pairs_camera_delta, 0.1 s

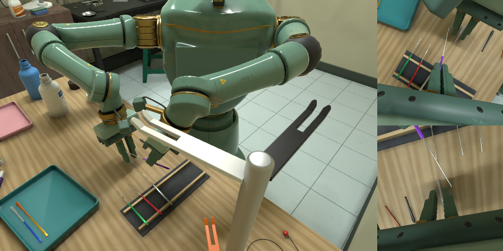R -167 85 679, 18 85 50, -70 47 -54, 13. L -89 83 589, -45 65 61, 43 -44 79, 3. Camera 534, 0 -76 -65

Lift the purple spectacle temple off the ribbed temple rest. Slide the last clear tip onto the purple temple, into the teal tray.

R: position x=+1 y=+11 z=+8 rotation rx=-0.1 ry=+0.2 rz=-0.2 | L: position x=+0 y=+0 z=+0 grip=-3
